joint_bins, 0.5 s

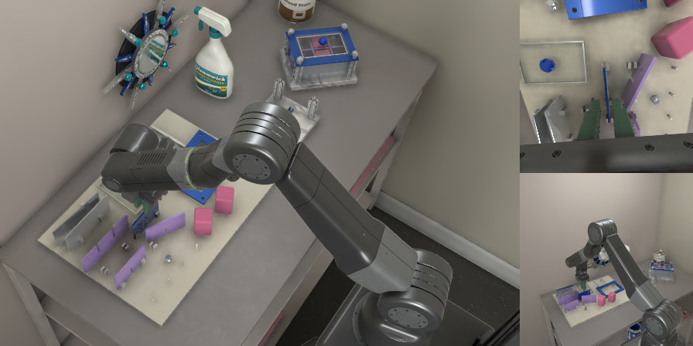R joints -14 56 69 0 56 -77, 655 86 106, 0 0 -100, -100 -2 0, 15. Torso joints 537. Base. Camera 78 642 1445, 26 -49 -83, -82 -57 8

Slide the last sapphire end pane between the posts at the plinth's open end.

128 128 129 128 127 128 35 128 128 128 128
